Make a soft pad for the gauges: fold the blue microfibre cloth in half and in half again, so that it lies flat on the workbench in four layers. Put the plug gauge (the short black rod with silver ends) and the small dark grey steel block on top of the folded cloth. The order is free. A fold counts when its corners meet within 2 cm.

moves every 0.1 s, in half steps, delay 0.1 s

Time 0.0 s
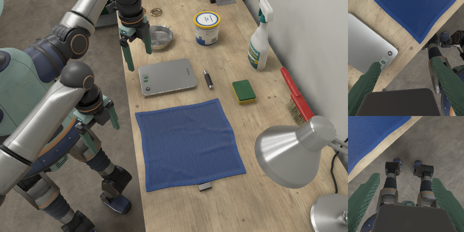C552 R443670361501600500443501418080e401628306 L464662429501600499443500418080e446618496

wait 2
L498502497497498502500
L495504489491494505500
L494504483489488509500
L490504476484484512500e500512504
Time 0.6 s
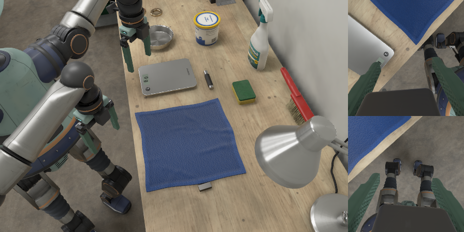C552 R443670361501600500443501418080e401628306 L463663427498600495446495416080e446619497

L486506466478480518500e501518509
L485504460475474520500e503524510
L484500454472470527500e505530511
L481494446469466533500e507538512
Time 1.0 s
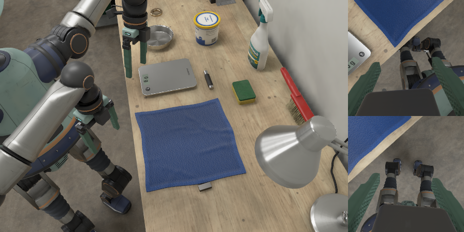C552 R443670361501600500443501418080e401628306 L460663418484595474467470411080e447624499

L481486439466462540500e509542511
L484478435464460545500e510546508
L488468430464456552500e512548504
L493456427465454561500e515554502
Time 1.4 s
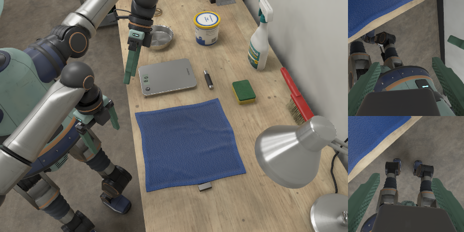C552 R443671361501600500443501418080e401628306 L456659404467575443510443419080e449634501

L502446426465454570500e518556499
L512436427466456582500e520562495
L523428430469458591500e520566490
L537426433473460601500e526564484
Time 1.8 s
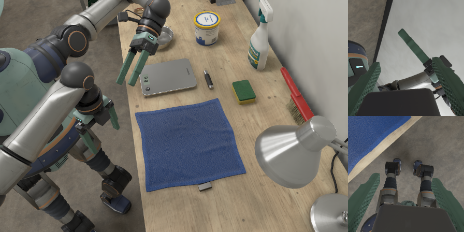C552 R443671361501600500443501418080e401628306 L458647390458539418561446442080e452643500

L550428437476464611500e526562477
L564436440480472617500e530560468
L576448440484478624500e531560462
L585468436489486631500e533556454
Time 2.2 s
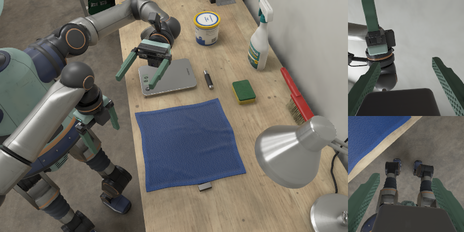C552 R443671361501600500443501418080e401628306 L472631375471485406593520468080e459660493

L587494431494492637500e533552447
L582522420499498641500e534546440
L570550408505504642500
L553580395512508643500
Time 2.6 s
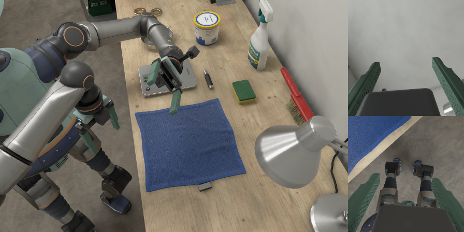C552 R443670361501600500443501418080e401628306 L488634360497467406540586469080e465669484

L529600391517508639500
L506612391524506635500
L480620398530504629500e527512421
L460622415536498616500e522504425
